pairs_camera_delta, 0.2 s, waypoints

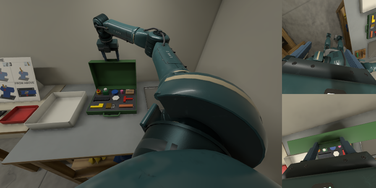R -190 -230 661, -1 52 85, 100 -2 3, 70. L -327 26 -99, 0 76 65, 50 -57 66, 110. Base. Head -60 41. Camera 518, 0 -76 -65

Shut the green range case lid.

R: position x=+1 y=+21 z=-31 rotation rx=-0.2 ry=-0.1 rz=+0.1 grip=-3 | L: position x=+0 y=+0 z=+0 | base forward=+0 left=+0 turn_left=+0.0
